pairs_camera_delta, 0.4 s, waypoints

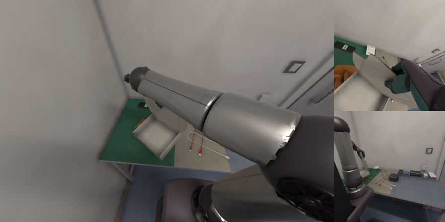R -25 -28 558, 0 68 73, 53 -62 58, 0, tips 16 40 124, 21 54 125, 4 53 125, -12 50 121, -27 51 109. Base. Camera 729, 0 -68 -73

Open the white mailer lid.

position x=-166 y=+19 z=-11 rotation rx=-0.2 ry=-14.8 rz=-15.7 thumb thumb_x=-1 thumb_y=+15 thumb_z=-6 index index_x=-1 index_y=-10 index_z=-4 middle middle_x=+0 middle_y=-3 middle_z=-1 ring ring_x=-1 ring_y=+0 ring_z=+0 little little_x=+0 little_y=+0 little_z=+0 | base forward=+0 left=+0 turn_left=+0.0
